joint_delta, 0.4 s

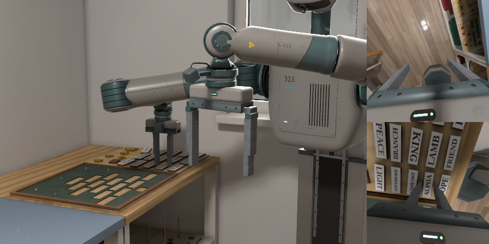R joints 81 41 108 128 -77 -84 -6, 50 -631 31, 0 0 -100, -26 96 0, 41. L joints 103 18 -90 70 100 -98 53, 709 92 272, 0 0 -100, 0 -100 0, 128. Torso joints 674. Camera 1659 752 572, -77 -61 -18, -62 78 0

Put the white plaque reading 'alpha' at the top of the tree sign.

R496501512497508506499500
